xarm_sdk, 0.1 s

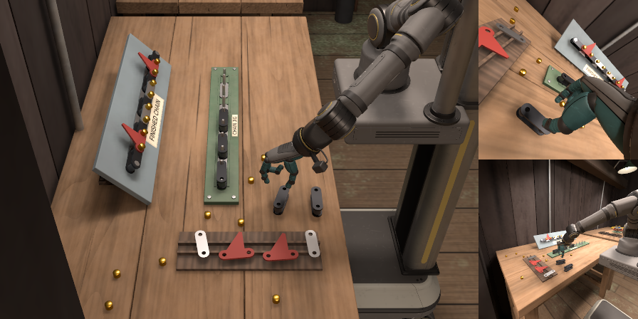R 357 379 62, 1 2 -100, 95 -30 1, 23, tips 12 15 104, 13 64 105, 5 37 62. Base. Camera 448 1321 984, 0 -74 -67, -100 0 0
arm.set_servo_cartesian([356.9, 378.8, 62.5, 179.7, -1.4, 72.3])
arm.set_gripper_position(240)
arm.move_thumb(12.3, 14.8, 104.1)
arm.move_index(12.6, 63.6, 105.4)
arm.move_middle(5.0, 36.7, 61.9)
base.move(0.0, 0.0, 0.0)

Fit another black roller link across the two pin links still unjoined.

arm.set_servo_cartesian([347.1, 386.6, 55.0, 180.0, -0.2, 71.4])
arm.set_gripper_position(242)
arm.move_thumb(12.5, 14.5, 104.1)
arm.move_middle(4.8, 36.9, 61.8)
